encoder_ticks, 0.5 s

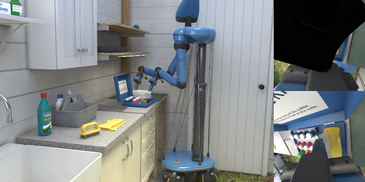R joints -34 25 85 13 -89 43, 526 151 135, 16 38 -91, -7 -92 -40, 2. L joints -30 -12 129 -29 -109 10, 375 164 132, 30 36 -88, -8 -92 -40, 3. Torso joints 785. Base. Camera -272 3079 538, 26 -96 -14, -97 -26 1
1656,2331,3013,2196,1037,2532,2,1707,1916,3515,1717,803,2161,3,785,0,0,2048

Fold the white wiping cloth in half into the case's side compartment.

1626,2367,2950,2195,1075,2542,0,1769,1892,3531,1719,834,2125,0,785,0,0,2048
